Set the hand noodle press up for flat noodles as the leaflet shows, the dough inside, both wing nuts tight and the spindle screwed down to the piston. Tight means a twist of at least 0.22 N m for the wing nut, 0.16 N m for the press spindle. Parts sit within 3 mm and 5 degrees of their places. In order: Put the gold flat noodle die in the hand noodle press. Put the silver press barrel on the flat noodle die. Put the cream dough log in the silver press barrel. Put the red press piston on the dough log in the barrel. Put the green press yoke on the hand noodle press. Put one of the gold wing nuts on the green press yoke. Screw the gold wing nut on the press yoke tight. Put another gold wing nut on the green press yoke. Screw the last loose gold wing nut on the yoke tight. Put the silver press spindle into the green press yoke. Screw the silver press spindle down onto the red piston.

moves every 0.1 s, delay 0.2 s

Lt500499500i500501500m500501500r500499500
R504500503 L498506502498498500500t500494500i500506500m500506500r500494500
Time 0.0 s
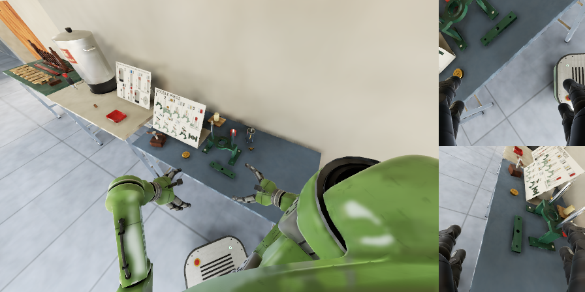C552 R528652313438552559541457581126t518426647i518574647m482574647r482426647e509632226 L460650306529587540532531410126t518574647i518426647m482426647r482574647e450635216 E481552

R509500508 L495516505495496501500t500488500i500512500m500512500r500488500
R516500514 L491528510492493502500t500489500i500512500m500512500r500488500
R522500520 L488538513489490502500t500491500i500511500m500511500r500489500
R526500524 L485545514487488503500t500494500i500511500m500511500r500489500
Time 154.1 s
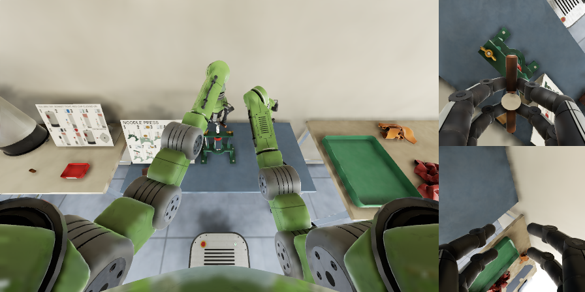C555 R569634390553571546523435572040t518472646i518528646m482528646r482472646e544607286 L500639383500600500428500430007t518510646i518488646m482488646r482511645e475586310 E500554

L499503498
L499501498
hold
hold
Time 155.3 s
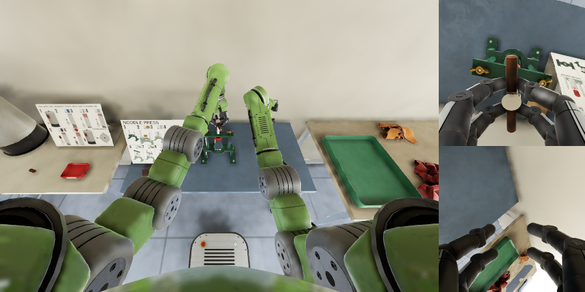C555 R570634390553571546523435572040t518472646i518528646m482528646r482472646e544607286 L501641383500600500400500491006t518510646i518488646m482488646r482511645e475591310 E500554

L502501497500551500500
L502502496500551500500
L502502496501552500500
L502501496500552500500
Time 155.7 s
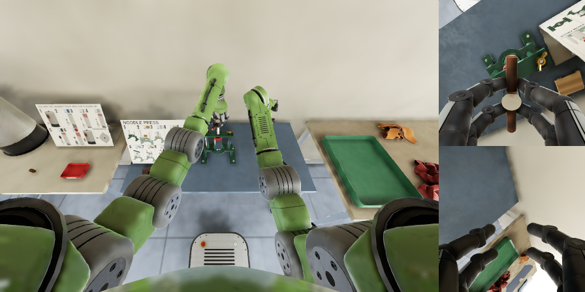C555 R570634390553571546523435572040t518472646i518528646m482528646r482472646e544607286 L500641383500600499420500559006t518510646i518488646m482489646r482511645e475593311 E500554

L502501496500552500500
L502501496500552499500
L502501496500552499500
L502502496500552500500
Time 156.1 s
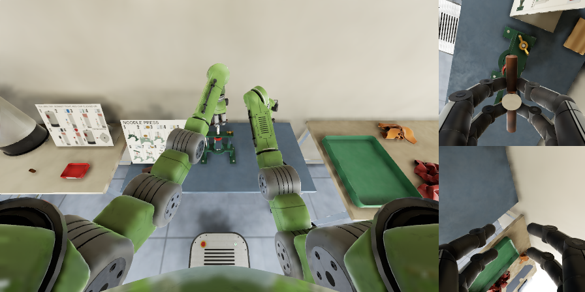C555 R570634390553571546523435572040t518472646i518528646m482528646r482472646e544607285 L500641383499600500480500598006t518510646i518488646m482489646r482512645e476595311 E500554

L502501496500552500500
L501501495500552499500
L501501496499546499500
L501501495499528500500
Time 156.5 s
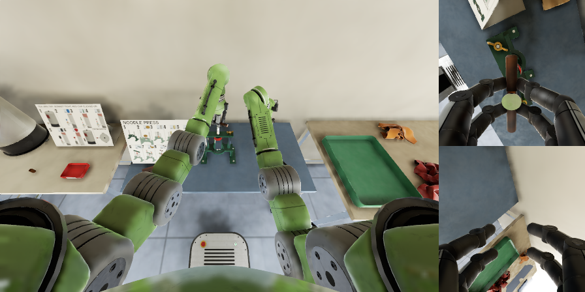C555 R570634390553571546523435572040t518472646i518528646m482528646r482472646e544607285 L500641383499600500550500586006t518510646i518488646m482489646r482512645e476597311 E500554

hold
hold
L499498497500500500500t500475486i500535479m500533480r500467480
Lt500488495i500517493m500516493r500484493
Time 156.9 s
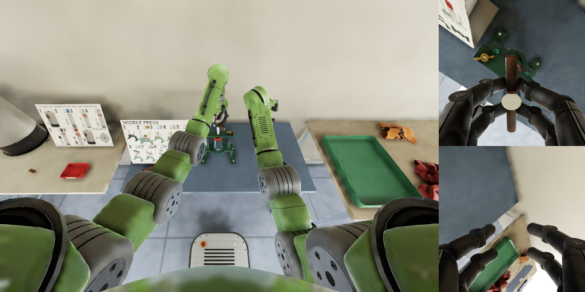C555 R570634390553571546523435572040t518472646i518528646m482528646r482472646e544607285 L500641383499600500582501557006t518510646i518488646m482489646r482511645e476598311 E500554

Lt500501500i500501500m500500501r500499500
L500499497i500499500m500499500r500501500
Lt500501500i500499500m500499500r500501500
Lt500501499i500499499m500499499r500501499
Lt500503499i500497499m500497499r500503499
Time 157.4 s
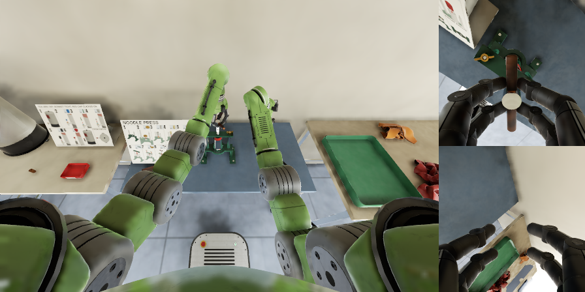C555 R569634390553571546523435572040t518472646i518528646m482528646r482472646e544607286 L500641383499600500582501557011t518513647i518486647m482487647r482514646e476598312 E500554

Lt500508500i500493500m500492500r500508500
Li500494500
Lm500496501r500504501
Lt500501500
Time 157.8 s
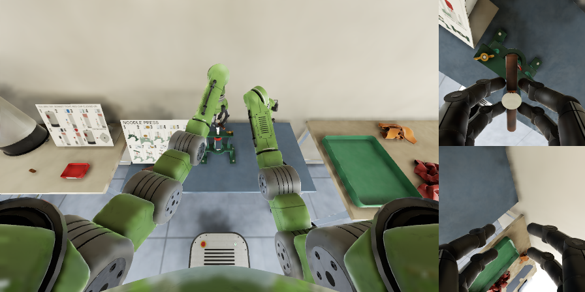C555 R569634390553571546523435572040t518472646i518528646m482528646r482472646e544607286 L500641383499600500582501557017t518516646i518483646m482484646r482517646e476598312 E500554

L500496497501500499500
L501492496
L504487495505500498500
L508483495509500497500
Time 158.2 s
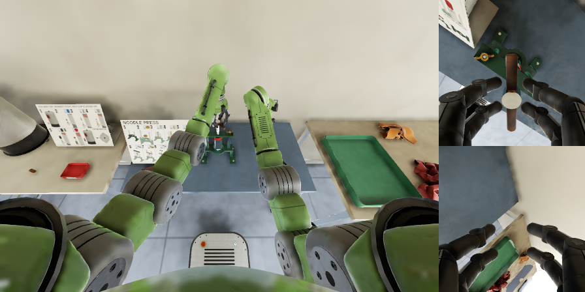C555 R569634390553571546523435572040t518472646i518528646m482528646r482472646e544607286 L500641383500600500582500557026t518521647i518479646m482479647r482521647e476598312 E500554

L511484493513500495500
L513486492515500495500
L512489492515500495500
L510491494512500496500
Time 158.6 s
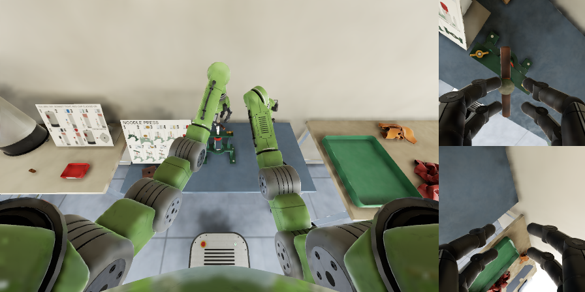C555 R569634390553571546523435572040t518472646i518528646m482528646r482472646e544607286 L504635382504599512582490557026t518521647i518479646m482479647r482521647e476603307 E500554

L506495497507500497500
hold
hold
hold
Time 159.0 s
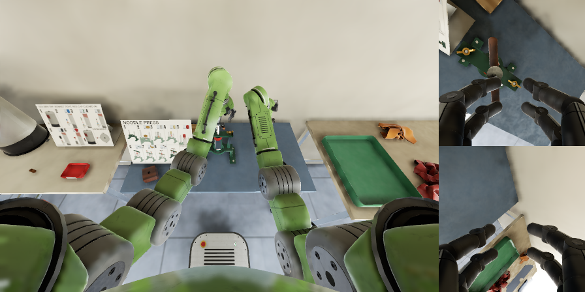C555 R569634390553571546523435572040t518472646i518528646m482528646r482472646e544607286 L508632380510595529581475554026t518521647i518479646m482479647r482521647e476612301 E500554

L499499498
Lt500494501i500501502m500501501r500499501
Lt500480501i500505505m500505504r500496504
Lt500460496i500509508m500508507r500492507
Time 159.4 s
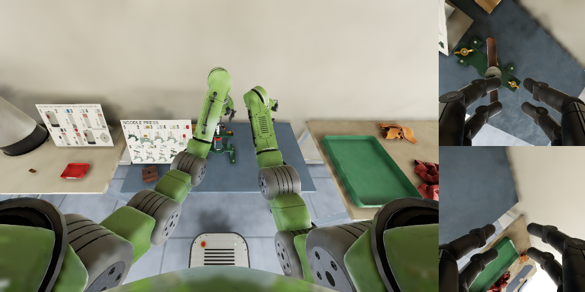C555 R569634390553571546523435572040t518472646i518528646m482528646r482472646e544607286 L508632380510595529581475554026t518521647i518479646m482479647r482521647e476612301 E500554

Lt500447484i500509507m500505508r500494508
Lt500459483i500510503m500508504r500491504
Lt500474485i500512500r500493501
Lt500480486i500518499m500505500r500495500
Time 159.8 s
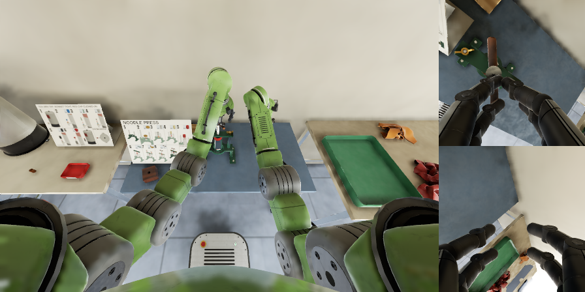C555 R569634390553571546523435572040t518472646i518528646m482528646r482472646e544607286 L508632380510595529581475554000t518487647i518478656m482483654r482517654e476612301 E500554

Lt499490492i500515498m500503499r500497499
Lt495496495i500530487m500508490r500493490
Lt488511500i500523470m500505471r500493473
Lt486518501i500516455m500498458r500503458
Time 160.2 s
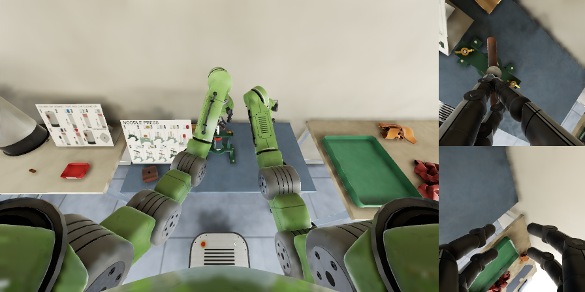C555 R569634390553571546523435572040t518472646i518528646m482528646r482472646e544607286 L508632380510595529581475554000t518480645i518469658m482489656r482511655e476612301 E500554

Lt488516500i500510457m500496465r500505462
Lt496508499i500503476m500497477r500505480
Lt496504499i500495495m500497492r500503491
Li500498497m500497497
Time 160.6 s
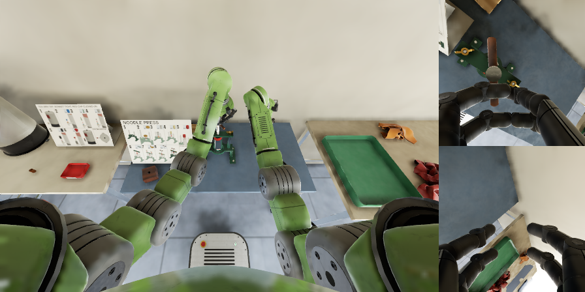C555 R569634390553571546523435572040t518472646i518528646m482528646r482472646e544607286 L508632380510595529581475554000t504497647i518491619m482492617r482508617e476612301 E500554

Lm500498498
L500503499t500499500i500500496
L501509500t500499500
L502515500501500500500
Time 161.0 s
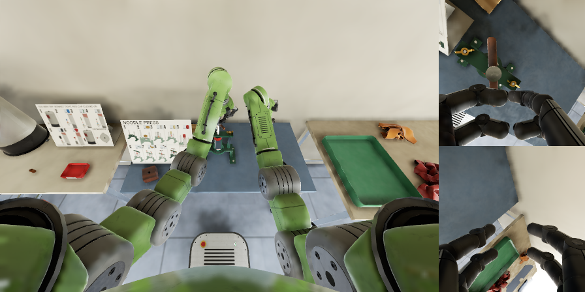C555 R569634390553571546523435572040t518472646i518528646m482528646r482472646e544607286 L508632380510595529581475554000t500502646i518488611m482489609r482511608e476612301 E500554

L503519499t500499500i500501500
L502518499t500499501i500501500
L500512498t500500501
L495506490
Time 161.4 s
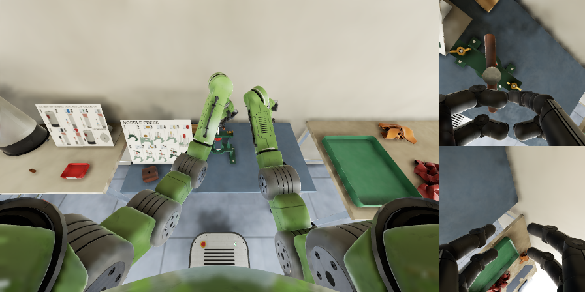C555 R569634390553571546523435572040t518472646i518528646m482528646r482472646e544607286 L509638381510595529581475554000t500500646i518488609m482489608r482511608e476615300 E500554

L489502479
L481500477
L473499482500500501500
L468500492t500498499
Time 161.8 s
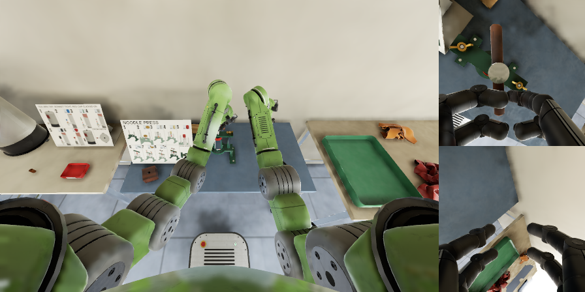C555 R569634390553571546523435572040t518472646i518528646m482528646r482472646e544607286 L508641377510595530581475553000t500501647i518489609m482489608r482511608e474619296 E500554

L468500503
L472500514
L478500523t500498499
L488500528
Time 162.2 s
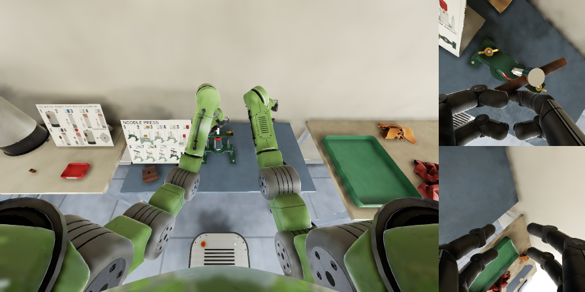C555 R569634390553571546523435572040t518472646i518528646m482528646r482472646e544607286 L496642374510595530581475553000t500501647i518489609m482489608r482511608e469623293 E500554

L497500530
L509499528
L519499523
L527499514t501501501
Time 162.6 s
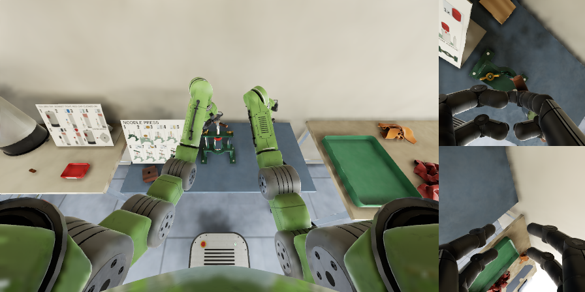C555 R570634390553571546523435572040t518472646i518528646m482528646r482472646e544607286 L491642385509595529581476554000t500498646i518489609m482489608r482511608e467618301 E500554

L532499505
L532499494t500502502
L529499485t500503502
L523502475t499503501
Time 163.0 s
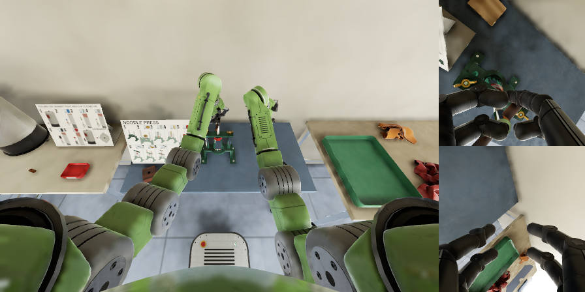C555 R570634390553571546523435572040t518472646i518528646m482528646r482472646e544607286 L500642392509595529581476554000t501498646i518489609m482489608r482511608e472611305 E500554

L515502469
L502500467
L491499468
L480500473t499499499
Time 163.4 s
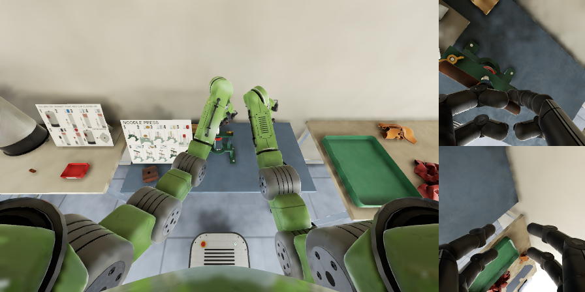C555 R569634390553571546523435572040t518472646i518528646m482528646r482472646e544607286 L509642384509595530581475553000t501501648i518489609m482489608r482511608e476615300 E500554

L473500481
L468500492
L467500502t500497499
L471500513
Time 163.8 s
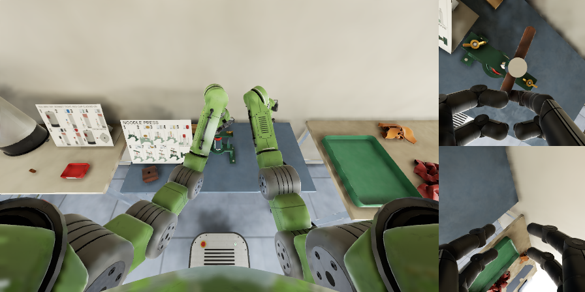C555 R569634390553571546523435572040t518472646i518528646m482528646r482472646e544607286 L503642374510595531581475553000t500502648i518489609m482489608r482511608e472622293 E500554

L477500521
L487500527t501498499
L497500530
L508499529
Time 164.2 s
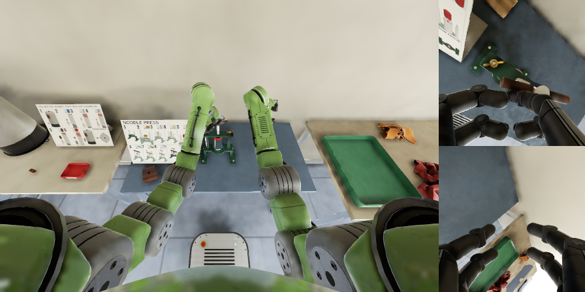C555 R570634390553571546523435572040t518472646i518528646m482528646r482472646e544607286 L492643379510595530581475553000t499500647i518489609m482489608r482511608e467621296 E500554

L517499525
L526499516t500502501
L531499507
L525499500t500503502
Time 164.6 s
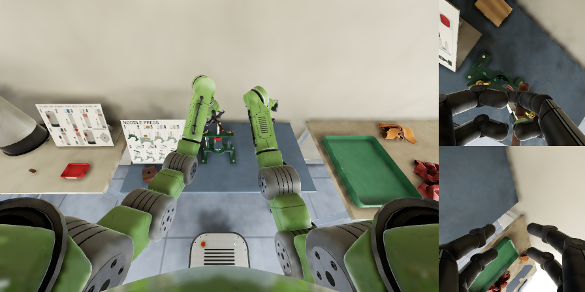C555 R570634390553571546523435572040t518472646i518528646m482528646r482472646e544607286 L494643390509595529581476554000t500497645i518489609m482489608r482511608e469614304 E500554

L512499498
hold
hold
L511501491t499502500m500501501
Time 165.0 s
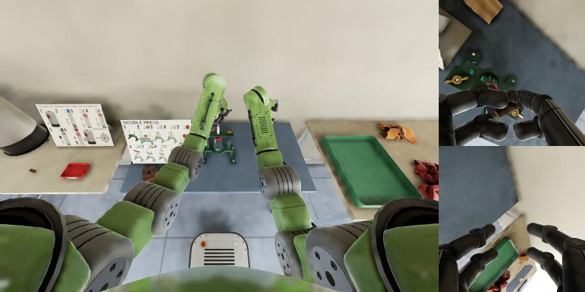C555 R570634390553571546523435572040t518472646i518528646m482528646r482472646e544607286 L503642392509595529581476553000t501499647i518489609m482488608r482511608e473610306 E500554

L520501482
L521501473
L513501468
Re500498502 L500500466e498522482
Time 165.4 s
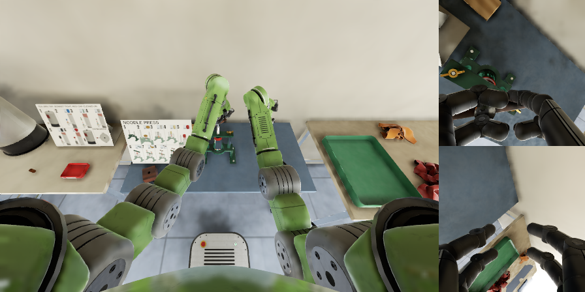C555 R570634390553571546523435572040t518472646i518528646m482528646r482472646e545607286 L507643389509595530581476553000t500500647i518489609m482489608r482511608e476612303 E500554

L489500468
L478500475
L471499484t500498500
L467500495t500497499
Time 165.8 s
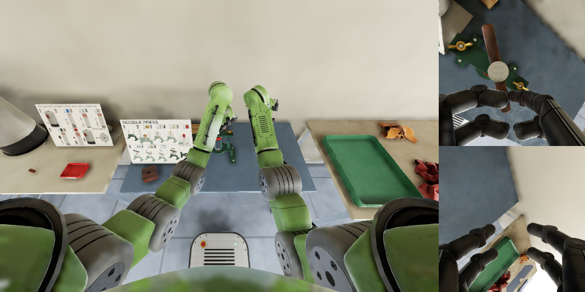C555 R569633390553571546523435572040t518472646i518528646m482528646r482472646e544606286 L507642377509595530581475553000t500502647i518489609m482489609r482511608e474620295 E500554

L468500504
L472500514t501497499
L479500522
L489500528t501498499
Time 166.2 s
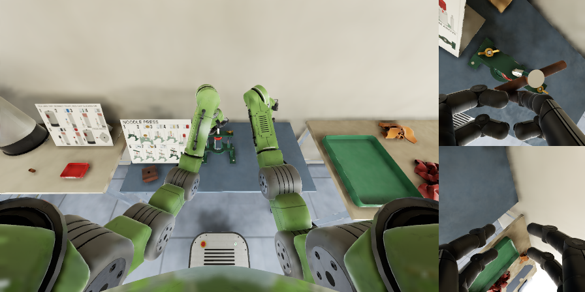C555 R570633390553571546523435572040t518472646i518528646m482528646r482472646e544606286 L496642374510595530581475553000t499501647i518489609m482489609r482511608e469623293 E500554

L498500530
L508499527
L516499522
L523499514t500502501
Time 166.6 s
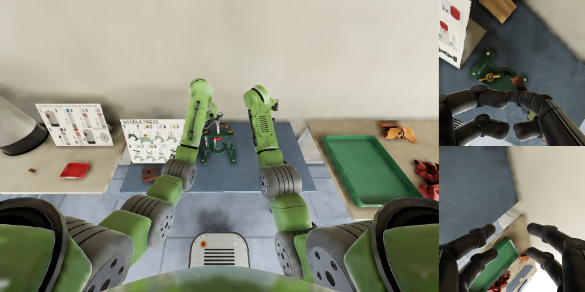C555 R570633390553571546523435572040t518472646i518528646m482528646r482472646e544606286 L491643385509595529581476554000t500498646i518489609m482489609r482511608e467618300 E500554

L528499507
L532499497t500503502
L530499487
L526501477
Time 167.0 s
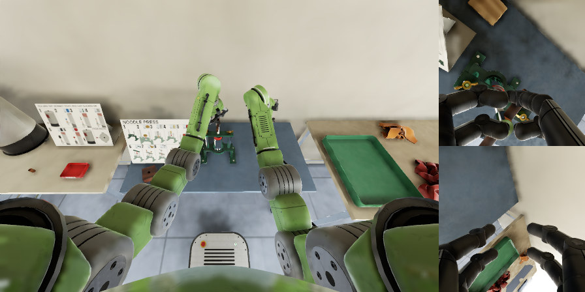C555 R570633390553571546523435572040t518472646i518528646m482528646r482472646e544606286 L499643392509595529581476554000t500498646i518489609m482489609r482511608e472612305 E500554

L518501471t499502501
L506501467
L494500467
L483500472
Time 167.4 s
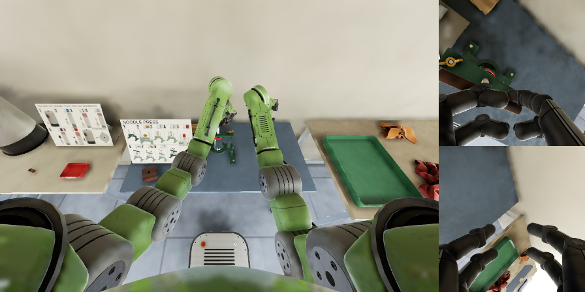C555 R569633390553571546523435572040t518472646i518528646m482528646r482472646e544606286 L509643385509595530581475553000t501500648i518489609m482489609r482511608e476614301 E500554

L475500478t500499499
L469500488
L467500499t500498498
L470500510t500497498
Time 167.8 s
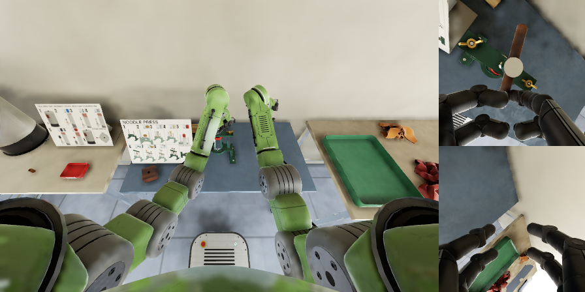C555 R569633390553571546523435572040t518472646i518528646m482528646r482472646e544606286 L504643374510595531581475553000t500503648i518489609m482489609r482511608e472622293 E500554

L475500519t500497498
L483500523t500497499
L490499522t501497499
L497499518t501499500
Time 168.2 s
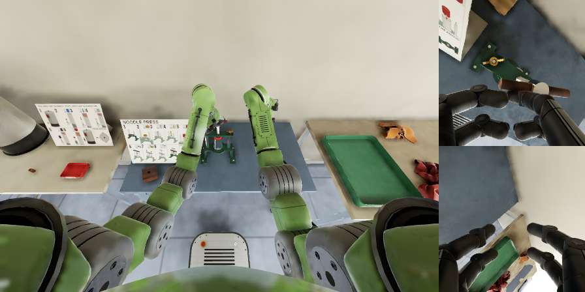C555 R570633390553571546523435572040t518472646i518528646m482528646r482472646e544606286 L493644378510595530581475553000t500500646i518489609m482489609r482511608e467622295 E500554

L501499514t501500500
L503499510t500502501
L504499507
L503500505t500505503
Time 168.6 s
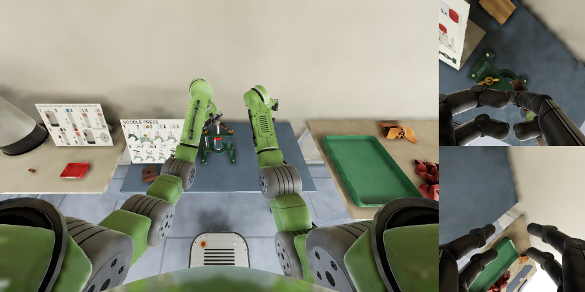C555 R570633390553571546523435572040t518472646i518528646m482528646r482472646e544606286 L490644386509595529581476554000t500496644i518489609m482489609r482511608e467618300 E500554

L502500503t500506503
Lt500508504
Lt500509505
Lt500510505
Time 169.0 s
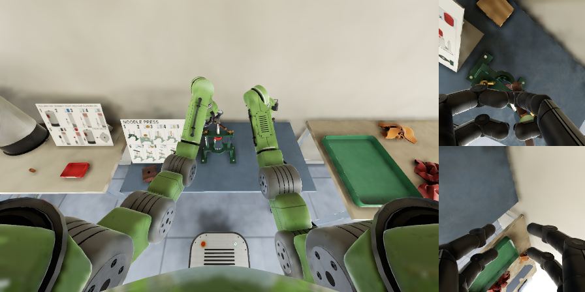C555 R570633390553571546523435572040t518472646i518528646m482528646r482472646e544606287 L491643388509595529581476553000t500494644i518489609m482489609r482511608e467616302 E500554

L502501501t500511505
L504502502500500499500t501511505
L504503502t501512505
Lt501513505
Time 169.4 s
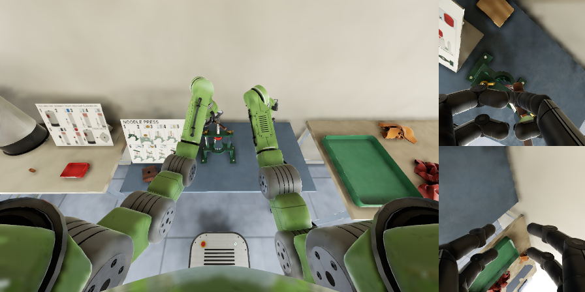C555 R570633391553571546523435572040t518472646i518528646m482528646r482472646e544606287 L491643389509595530581475553000t500496645i518489609m482489609r482511608e468616302 E500554

L503503501t501514505
hold
Lt500513505
L502498500
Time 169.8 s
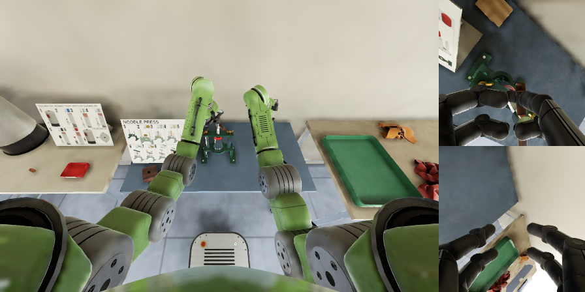C555 R570633391553571546523435572040t518472646i518528646m482528646r482472646e545606287 L492643389510595530581475553000t500498646i518489609m482489609r482511608e468616303 E500554

L501492498t500514506
L500483498501497498500
L498475498502491496500
L493475500504481493500
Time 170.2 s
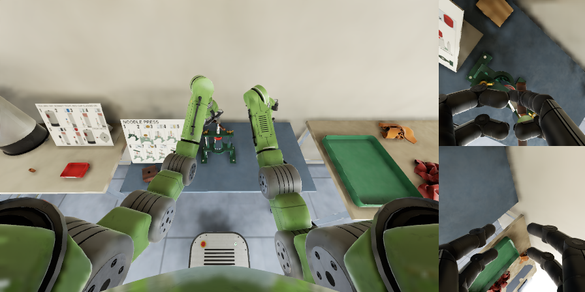C555 R570633390553571546523435572040t518472646i518528646m482528646r482472646e545606286 L492642389510595529580475554000t501502648i518489609m482489609r482511608e468616303 E500554

L489478503506470489500t500494498
L485482508507462484500t500490496
L483484513509457480500t500490496
L481487517509455476500
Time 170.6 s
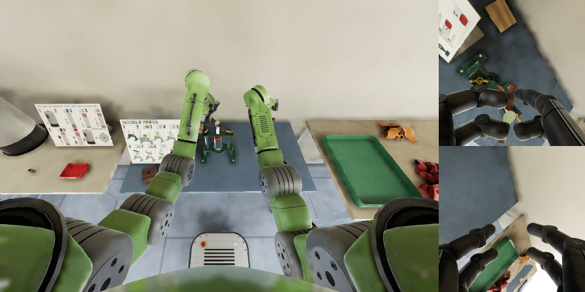C555 R569633390553571546523435572040t518472646i518528646m482528646r482472646e544606286 L488632390511591539556462574003t500508650i518489609m482489609r482511608e466615301 E500554

L480488519510456474500
L480487520510458472500
L481486519510460471500
L483487516509466474500
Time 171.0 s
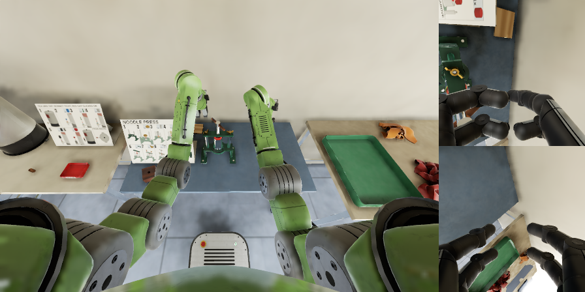C555 R570633390553571546523435572040t518472646i518528646m482528646r482472646e544606286 L481627398511582556488445582000t501500647i518489609m482489609r482511608e463617299 E500554

L486490511507475479500
L491493506505485486500
L496496502503493493500
hold
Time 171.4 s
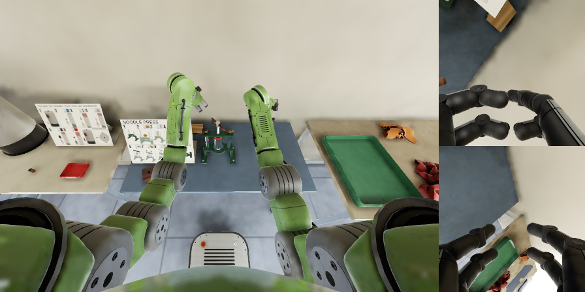C555 R570633390553571546523435572040t518472646i518528646m482528646r482472646e544606286 L474622405510572569437451560000t501500647i518489609m482489609r482511608e459619298 E500554

Le500503505
hold
L500499499
hold
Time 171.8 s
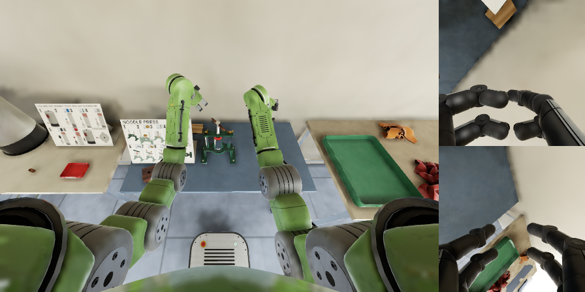C555 R570633390553571546523435572040t518472646i518528646m482528646r482472646e544606286 L474622406510570570433452557000t501500647i518489609m482489609r482511608e459620298 E500554

Lt501504502i500499505m500498505r500501505
Lt505524506i500489523m500488523r500511523
Lt510547506i500464537m500463537r500536537
Lt514559500i500447532m500447532r500553532
Lt511545496i500453516m500453516r500548516
